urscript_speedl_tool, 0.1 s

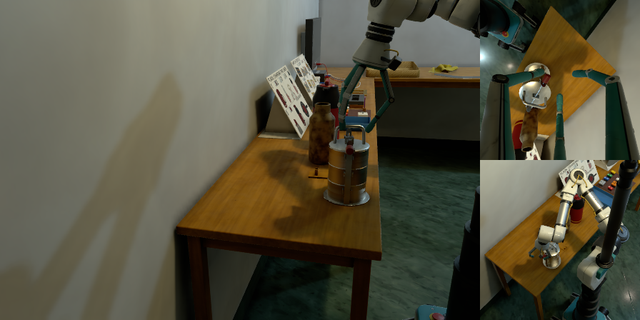R 261 265 948, -23 97 7, -95 -24 19, 66, tips 0 -44 200, 32 18 199, -32 18 199. Camera 523, -1 35 94, 100 4 0

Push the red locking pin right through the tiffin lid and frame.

speedl(in_tool([0.026, 0.015, -0.037, 0.00, 0.00, 0.00]), a=5)
rq_move(117)
set_thumb([0.000, -0.043, 0.000])
set_index([0.041, 0.020, 0.000])
set_middle([-0.034, 0.021, 0.000])
